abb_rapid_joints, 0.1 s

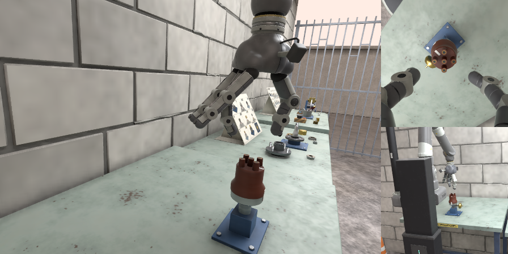R joints -14 3 -24 137 -11 47 -64, 398 -54 251, 0 0 -100, 75 66 0, 76, tips 0 -51 176, 30 125 157, 0 49 178, -30 122 159. Torso joints 881. Base. Camera 297 406 345, 47 -85 -23, -87 -49 6
MoveAbsJ [-14.2,2.7,-23.7,137.1,-10.6,46.9,-63.9], vmax, fine, tool0;
g_MoveTo 76.5;
Set_thumb [0.0,-50.9,175.6];
Set_index [30.3,124.9,156.9];
Set_middle [0.0,48.9,178.1];
Set_ring [-30.3,122.4,159.1];
Set_torso [880.7];
Set_base [0.0,0.0,0.0];

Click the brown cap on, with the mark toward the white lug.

Stop;
